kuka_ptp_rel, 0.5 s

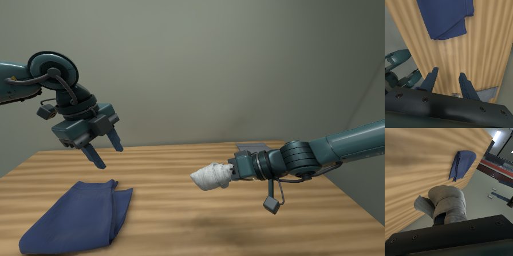R joints -37 137 21 129 -112 -9 -100, 420 -95 1035, 36 76 -55, -45 65 60, 3. L joints 117 50 -95 107 -69 89 124, 434 179 1116, 10 -15 -98, 90 -41 15, 50. Torso joints 393. Base. Head -5 28. Camera 120 -8 1350, 88 -7 -46, -8 -100 0

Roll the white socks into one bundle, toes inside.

R: PTP_REL {A1 -5.68, A2 -0.58, A3 6.67, A4 4.18, A5 5.51, A6 3.38, A7 1.11}
R: GRIP(0.5)
